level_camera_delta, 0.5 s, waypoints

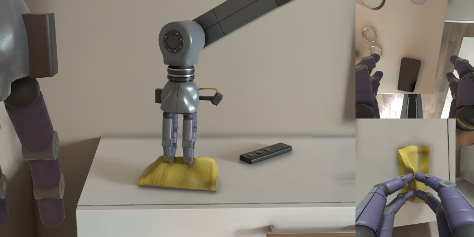R 10 376 939, 0 100 0, -14 0 -99, 0, tips 22 -10 176, 22 10 177, -22 10 176, -22 -10 177. L -115 169 220, 0 100 0, -5 0 100, 151, tips 22 88 176, 22 -88 176, -22 -88 176, -22 88 176. Camera 444, 0 29 96, 100 -1 0

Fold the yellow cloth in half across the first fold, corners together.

R492482444t500530483i500459474m500460474r500542473 L500500500
